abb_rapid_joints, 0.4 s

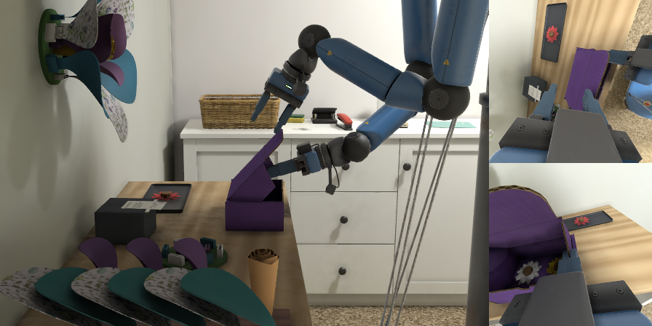R joints -38 -18 83 -92 -40 109, 446 -112 876, 95 -8 -30, -8 -100 -2, 2. L joints -33 0 117 -5 -86 -61, 468 -16 1022, 48 -21 -85, -87 1 -49, 52. Torso joints 802. Base. Camera 560 1502 1253, -2 -98 -21, -100 3 0
T_ROB_R: MoveAbsJ [-38.3,-18.1,83.1,-92.4,-40.5,109.5], vmax, fine, tool0;
T_ROB_R: g_MoveTo 2.2;
T_ROB_L: MoveAbsJ [-33.3,-0.1,116.8,-5.0,-85.7,-61.1], vmax, fine, tool0;
T_ROB_L: g_MoveTo 52.1;
Set_torso [802.4];
Set_base [0.0,0.0,0.0];

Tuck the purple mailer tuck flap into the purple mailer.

T_ROB_R: MoveAbsJ [-38.2,-18.0,83.0,-92.6,-40.4,109.8], vmax, fine, tool0;
T_ROB_R: g_MoveTo 3.4;
T_ROB_L: MoveAbsJ [-36.1,-5.5,115.6,-8.4,-77.0,-60.4], vmax, fine, tool0;
Set_base [0.0,-0.1,0.0];
